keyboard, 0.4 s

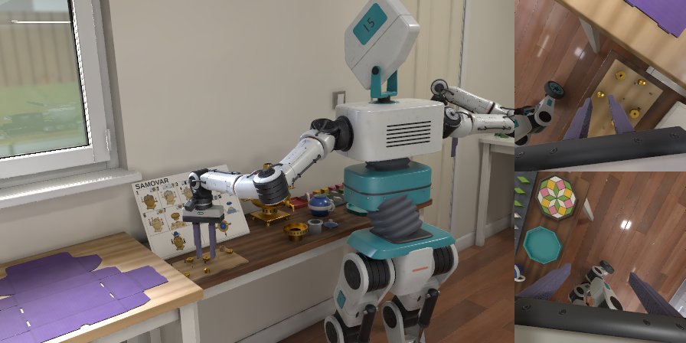R 701 432 1866, 0 100 0, 80 0 -61, 128. L -196 655 1457, 0 100 0, -97 0 23, 36. Base. Camera 730, -1 25 97, 100 4 0

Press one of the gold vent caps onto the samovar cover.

L> f41 x8
